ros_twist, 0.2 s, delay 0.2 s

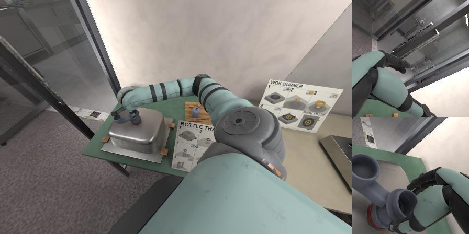R 519 -208 222, 0 -1 -100, 94 -34 0, 59, tips 13 4 104, 18 75 106, 3 75 105. L 480 149 432, 43 -90 10, -88 -39 27, 81, tips 13 10 103, 18 -89 104, 3 -89 105. Base. Head -46 49. Camera 73 -56 708, 42 -47 -78, -72 -70 4

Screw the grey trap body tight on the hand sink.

right_twist: {linear: {x: -0.006, y: 0.003, z: 0.000}, angular: {x: -0.02, y: 0.05, z: 1.99}}
right_gripper: {position: 0.059}
right_thumb: {thumb_x: 0.000, thumb_y: 0.000, thumb_z: 0.000}
right_index: {index_x: 0.000, index_y: 0.000, index_z: 0.000}
right_middle: {middle_x: 0.000, middle_y: 0.000, middle_z: 0.000}
left_twist: {linear: {x: 0.000, y: 0.000, z: 0.000}, angular: {x: 0.00, y: 0.00, z: 0.00}}
left_gripper: {position: 0.081}
left_thumb: {thumb_x: 0.000, thumb_y: 0.000, thumb_z: 0.000}
left_index: {index_x: 0.000, index_y: 0.000, index_z: 0.000}
left_middle: {middle_x: 0.000, middle_y: 0.000, middle_z: 0.000}
cmd_vel: {linear: {x: 0.000, y: 0.000}, angular: {z: 0.00}}
head: {pan: 0.00, tilt: 0.00}
